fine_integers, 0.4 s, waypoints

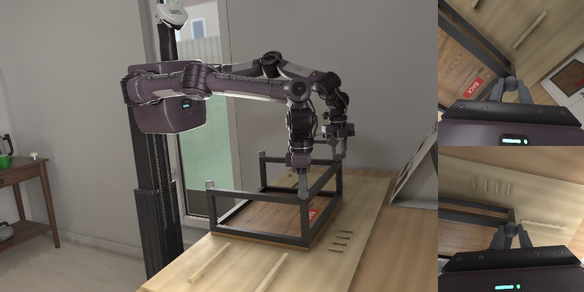R 651 -207 196, 0 0 -100, 27 -96 0, 28. L 646 213 195, 0 0 -100, 78 63 0, 28. Base. Camera 996 -1176 564, -53 83 -21, 85 52 -9
65055,-20679,19565,-31110,-4350,28,2808,64612,21346,19491,13556,28340,-53,2814,0,0,0

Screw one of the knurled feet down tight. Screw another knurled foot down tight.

65234,-20621,19586,-30073,9146,-7,2504,64554,21195,19504,24246,19974,-74,2507,-2,11,2
